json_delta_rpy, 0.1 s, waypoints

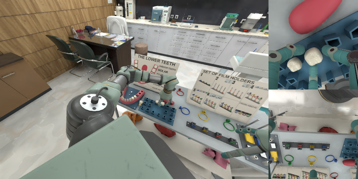R 436 -120 256, 0 0 -100, 0 100 0, 142, tips 0 -82 147, 71 41 147, -71 41 147. L 512 281 34, -1 -1 -100, 48 -88 1, 38, tips 0 27 146, 23 -13 146, -24 -14 146. Base. Head 54 46. Camera 74 66 646, 40 57 -72, 81 -58 0

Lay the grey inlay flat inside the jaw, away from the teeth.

{"right": {"position": {"x": -0.2, "y": 0.5, "z": 0.1}, "rotation": {"roll": 0.0, "pitch": -0.1, "yaw": 0.0}}, "left": {"position": {"x": -2.6, "y": 4.1, "z": 22.2}, "grip": 0.28, "thumb": {"thumb_x": 0.0, "thumb_y": 0.4, "thumb_z": 0.0}, "index": {"index_x": 0.1, "index_y": -0.2, "index_z": -0.1}, "middle": {"middle_x": -0.6, "middle_y": -0.2, "middle_z": 0.0}}, "base": {"forward": -0.1, "left": -0.3, "turn_left": 0.0}}
